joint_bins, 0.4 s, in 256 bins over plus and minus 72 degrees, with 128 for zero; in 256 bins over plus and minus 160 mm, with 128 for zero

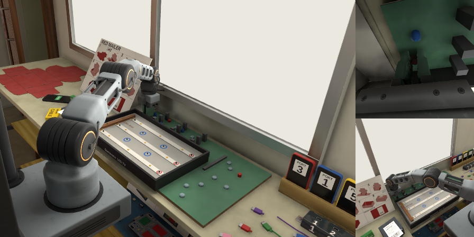R joints -32 71 42 0 67 31, 595 337 36, 0 0 -100, 1 -100 0, 13. Torso joints 538. Base. Camera -227 -667 698, 63 62 -47, 72 -69 6

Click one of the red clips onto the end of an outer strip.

136 101 167 128 115 120 0 128 128 128 128
